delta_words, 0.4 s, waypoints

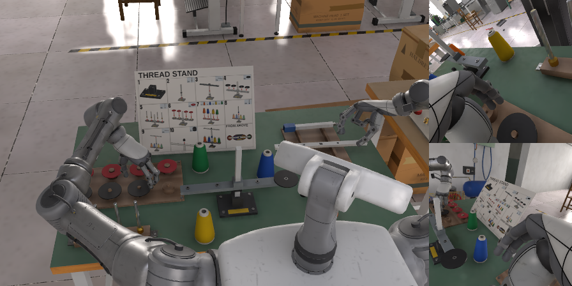R 388 786 976, -43 88 -22, -66 -14 74, 44, tips 14 21 134, 26 81 135, 7 81 136, -11 43 71. L -249 958 979, 1 100 0, -92 1 39, 83, tips 10 -1 134, 25 -101 135, 7 -100 135, -11 -43 71. Base. Camera 1028, -1 64 77, 100 1 0

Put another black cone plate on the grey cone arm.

R right 0 open 1t500500500r500501499 L left 1 down 34 cw 1 tipleft 1 open 1t500500500i500501500m500500500r500500499 B500500500
